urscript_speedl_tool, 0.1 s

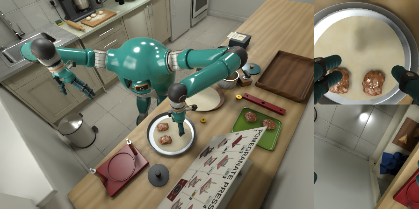R -435 501 504, 1 100 0, 98 -1 -21, 126, tips 0 -75 146, 12 74 147, -12 74 147. L 18 668 394, -1 100 0, 18 0 -98, 64, tips 0 41 145, 12 -40 147, -12 -40 147. Base. Camera 1658, -10 78 62, 99 12 0

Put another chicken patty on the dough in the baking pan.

speedl(in_tool([0.000, 0.000, 0.000, 0.00, 0.00, 0.00]), a=5) # right
rq_move(0) # right
set_thumb([0.000, 0.000, 0.000]) # right
set_index([0.000, 0.000, 0.000]) # right
set_middle([0.000, 0.000, 0.000]) # right
speedl(in_tool([0.228, -0.054, -0.054, -0.02, 0.07, -0.08]), a=5) # left
rq_move(123) # left
set_thumb([0.000, 0.000, 0.000]) # left
set_index([0.000, 0.000, 0.000]) # left
set_middle([0.000, 0.000, 0.000]) # left
set_base([0.000, 0.000, 0.00])
